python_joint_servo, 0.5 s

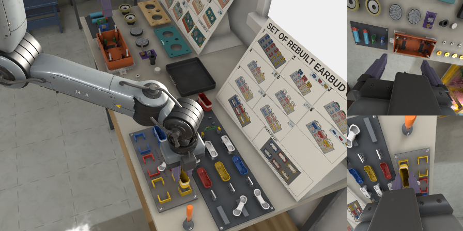R joints -16 -12 29 98 13 -78 47, 266 -381 826, 0 -1 -100, -100 0 0, 21. L joints -33 -1 2 126 11 -93 -13, 240 270 945, 0 0 -100, 0 -100 0, 94. Torso joints 626. Base. Camera 87 -785 1552, 24 61 -75, 93 -36 0
right.servo_j([-0.274, -0.202, 0.498, 1.703, 0.229, -1.358, 0.815])
right.gripper.move(0.021)
left.servo_j([-0.582, -0.011, 0.033, 2.199, 0.189, -1.617, -0.223])
left.gripper.move(0.094)
torso.move(0.626)
base.move(0.000, 0.000, 0.000)

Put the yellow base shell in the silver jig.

right.servo_j([-0.254, -0.208, 0.522, 1.642, 0.215, -1.310, 0.808])
right.gripper.move(0.016)
